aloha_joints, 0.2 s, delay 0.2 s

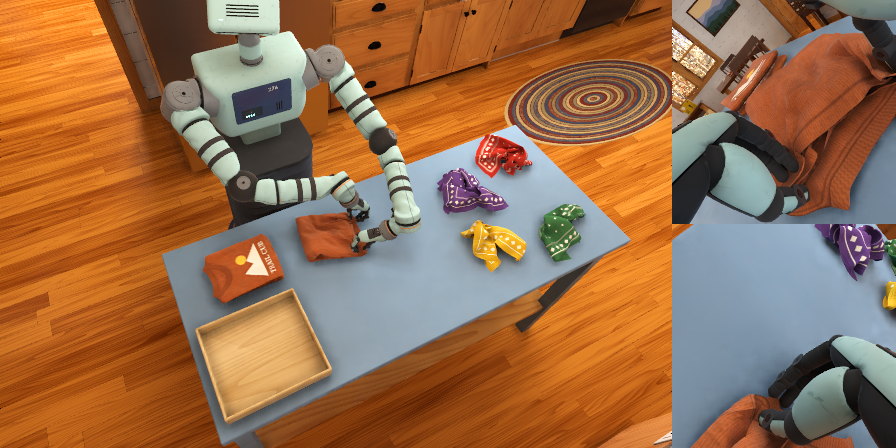R joints 72 1 -71 66 81 -71 25, 414 177 854, -6 -20 -98, 29 93 -21, 12, tips 13 27 104, 18 51 105, 3 52 105. L joints 56 28 -34 48 129 -104 -60, 533 141 859, -5 -17 -98, 28 94 -18, 13, tips 13 -27 104, 18 -52 105, 4 -53 105. Torso joints 284. Base. Camera 1167 -294 2098, -50 27 -82, 43 90 3
[0.973, 0.491, -0.597, 0.834, 2.252, -1.821, -1.045, 0.16, 0.013, -0.027, 0.104, 0.018, -0.052, 0.105, 0.004, -0.053, 0.105, 1.256, 0.016, -1.248, 1.153, 1.406, -1.245, 0.434, 0.15, 0.013, 0.027, 0.104, 0.018, 0.051, 0.105, 0.003, 0.052, 0.105, 0.284, 0.000, 0.000, 0.000]

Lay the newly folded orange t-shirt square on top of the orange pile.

[0.969, 0.522, -0.599, 0.924, 2.231, -1.813, -1.023, 0.40, 0.013, -0.017, 0.105, 0.018, -0.062, 0.106, 0.004, -0.062, 0.105, 1.256, 0.016, -1.249, 1.152, 1.405, -1.244, 0.434, 0.16, 0.013, 0.027, 0.104, 0.018, 0.052, 0.105, 0.003, 0.052, 0.105, 0.284, 0.000, 0.000, 0.000]
